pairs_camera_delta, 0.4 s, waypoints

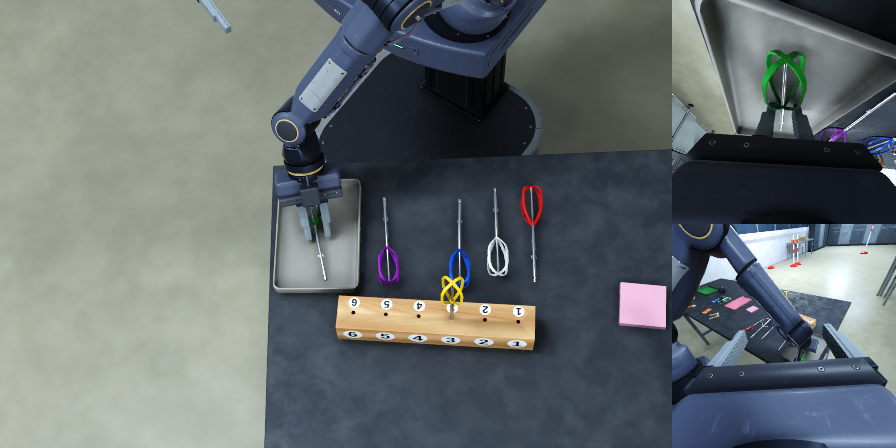R -132 -358 1837, 58 79 -20, -81 55 -21, 110. L -33 11 1998, 15 83 53, 98 -18 0, 24. Camera 1786, -8 -46 -88

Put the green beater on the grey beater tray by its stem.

R: position x=+1 y=+0 z=+0 rotation rx=+0.0 ry=+0.0 rz=+0.0 | L: position x=-3 y=-18 z=-35 rotation rx=-0.5 ry=+0.2 rz=+0.4 grip=+54
